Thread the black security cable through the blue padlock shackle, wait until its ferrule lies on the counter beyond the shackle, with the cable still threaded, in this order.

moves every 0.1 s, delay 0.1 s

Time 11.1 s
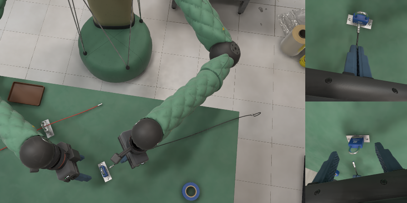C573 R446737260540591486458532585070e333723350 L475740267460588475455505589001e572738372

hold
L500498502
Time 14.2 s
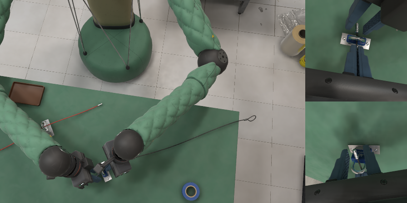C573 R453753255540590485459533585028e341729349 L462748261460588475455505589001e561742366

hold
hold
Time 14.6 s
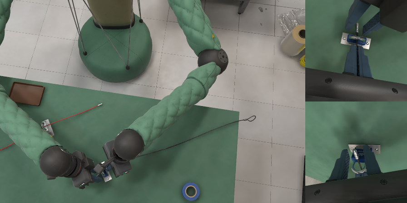C573 R453752255540590485459533585028e341729349 L462748261460588475455505589001e561742366

hold
R499498501
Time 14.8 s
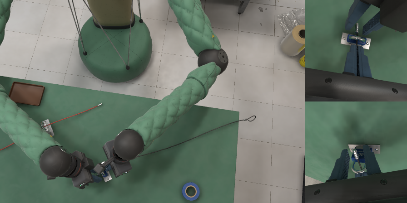C573 R453752255540590485459533585028e341729349 L462748261460588475455505589001e561742366

hold
hold
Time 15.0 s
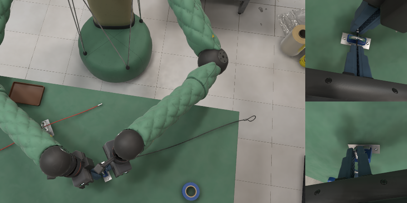C573 R453752255540590485459533585006e341729349 L462748261460588475455505589001e561742366

hold
hold
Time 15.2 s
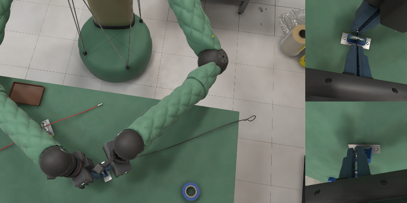C573 R453752255540590485459533585006e341729349 L462748261460588475455505589001e561742366

hold
L499498501500500500522
hold
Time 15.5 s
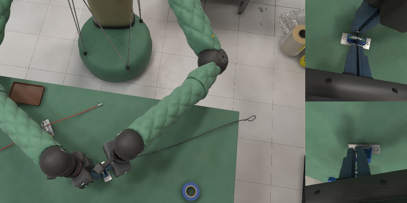C573 R453752255540590485459533585006e341729349 L462748261460588475455505589001e561742366

hold
hold
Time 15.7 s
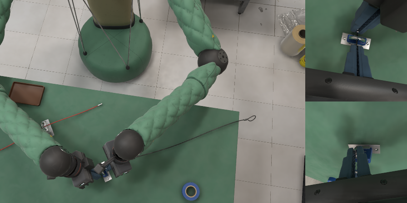C573 R453752255540590485459533585006e341729349 L462748261460588475455505589011e561742366

hold
hold
